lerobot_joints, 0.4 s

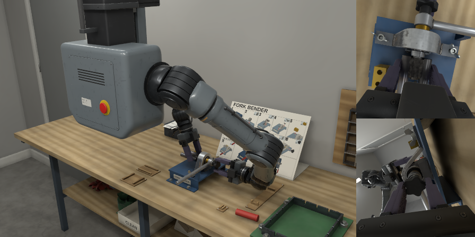R joints 42 35 -88 61 -4 65 -39, 461 -76 86, -1 100 1, -21 0 -98, 41. L joints 66 32 -92 91 -56 -8 53, 462 57 90, 0 -38 -93, -100 -1 0, 59. Torso joints 568. Base. Camera -702 -908 818, 70 63 -34, 67 -75 -3
{"right_j1.pos": 41.7, "right_j2.pos": 34.9, "right_j3.pos": -88.2, "right_j4.pos": 61.0, "right_j5.pos": -4.1, "right_j6.pos": 64.6, "right_j7.pos": -38.8, "right_grip.pos": 43, "left_j1.pos": 66.3, "left_j2.pos": 31.8, "left_j3.pos": -92.3, "left_j4.pos": 91.2, "left_j5.pos": -56.3, "left_j6.pos": -7.7, "left_j7.pos": 52.9, "left_grip.pos": 63, "t1.pos": 567.8, "forward.pos": 0.0, "left.pos": 0.0, "turn_left.pos": 0.0}

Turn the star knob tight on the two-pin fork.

{"right_j1.pos": 41.3, "right_j2.pos": 34.7, "right_j3.pos": -86.6, "right_j4.pos": 60.6, "right_j5.pos": -7.0, "right_j6.pos": 64.5, "right_j7.pos": -33.7, "right_grip.pos": 34, "left_j1.pos": 66.4, "left_j2.pos": 31.9, "left_j3.pos": -92.2, "left_j4.pos": 91.3, "left_j5.pos": -56.3, "left_j6.pos": -7.3, "left_j7.pos": 52.5, "left_grip.pos": 50, "t1.pos": 567.8, "forward.pos": -0.1, "left.pos": 0.0, "turn_left.pos": 0.0}
